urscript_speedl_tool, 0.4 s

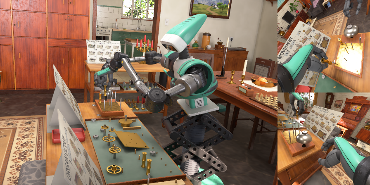R -228 499 1862, 12 85 -51, -63 -33 -70, 36, tips 15 21 124, 24 72 125, 7 72 126, -10 41 66, -21 40 59. L -163 419 1518, 0 100 0, 88 0 -47, 9, tips 16 -33 125, 24 -58 125, 6 -56 125, -10 -43 56, -22 -42 51. Base. Camera 595, 2 27 96, 100 -8 0

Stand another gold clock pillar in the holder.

speedl(in_tool([0.000, 0.000, 0.000, 0.00, 0.00, 0.00]), a=5) # right
rq_move(160) # right
set_thumb([0.000, 0.000, 0.000]) # right
set_index([0.000, 0.000, 0.000]) # right
set_middle([0.000, 0.000, 0.000]) # right
set_ring([0.000, 0.000, 0.000]) # right
set_little([0.000, 0.000, 0.000]) # right
speedl(in_tool([0.008, -0.013, 0.017, 0.00, 0.00, 0.00]), a=5) # left
rq_move(255) # left
set_thumb([0.000, 0.000, 0.000]) # left
set_index([0.000, 0.000, 0.000]) # left
set_middle([0.000, 0.000, 0.000]) # left
set_ring([0.000, 0.000, 0.000]) # left
set_little([0.000, 0.000, 0.000]) # left
set_base([0.000, 0.000, 0.000])
